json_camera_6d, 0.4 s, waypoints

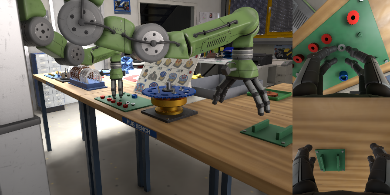R 299 26 761, 4 97 24, -60 -17 78, 126, tips 19 -81 143, 18 80 143, -18 81 143, -18 -81 143. L -157 -14 1301, 3 97 25, -2 -24 97, 20, tips 18 18 146, 18 -18 147, -18 -18 146, -18 18 147. Base. Camera 1183, -3 -97 -25
{"right": {"position": [0.299, 0.026, 0.761], "rotation": [-0.799, 0.176, -0.576, -0.601, -0.173, 0.781], "gripper": 0.126, "thumb": [0.019, -0.081, 0.143], "index": [0.018, 0.080, 0.143], "middle": [-0.018, 0.081, 0.143], "ring": [-0.018, -0.081, 0.143]}, "left": {"position": [-0.157, -0.014, 1.301], "rotation": [-0.999, 0.032, -0.010, -0.018, -0.245, 0.969], "gripper": 0.020, "thumb": [0.018, 0.018, 0.146], "index": [0.018, -0.018, 0.147], "middle": [-0.018, -0.018, 0.146], "ring": [-0.018, 0.018, 0.147]}, "base": [0.000, 0.000, 0.000]}

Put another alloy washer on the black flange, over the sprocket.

{"right": {"position": [0.299, 0.026, 0.761], "rotation": [-0.799, 0.176, -0.576, -0.601, -0.172, 0.781], "gripper": 0.126, "thumb": [0.019, -0.081, 0.143], "index": [0.018, 0.081, 0.142], "middle": [-0.018, 0.081, 0.143], "ring": [-0.018, -0.080, 0.143]}, "left": {"position": [-0.157, -0.014, 1.301], "rotation": [-0.999, 0.032, -0.010, -0.018, -0.245, 0.969], "gripper": 0.008, "thumb": [0.018, 0.011, 0.147], "index": [0.018, -0.013, 0.147], "middle": [-0.018, -0.011, 0.146], "ring": [-0.018, 0.011, 0.147]}, "base": [0.000, 0.000, 0.000]}
